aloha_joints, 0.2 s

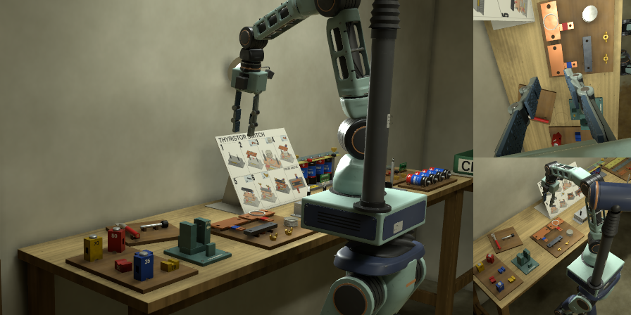R joints -41 9 -53 107 6 59 71, 474 -72 337, 15 -7 -99, -99 -9 -14, 44. Torso joints 407. Base. Camera -727 1470 581, 61 -77 -17, -78 -63 3
[-0.712, 0.158, -0.930, 1.866, 0.106, 1.023, 1.240, 0.32, 0.407, 0.000, 0.000, 0.000]

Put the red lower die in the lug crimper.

[-0.730, 0.244, -0.854, 1.820, 0.136, 1.020, 1.179, 0.32, 0.407, 0.000, 0.000, 0.000]
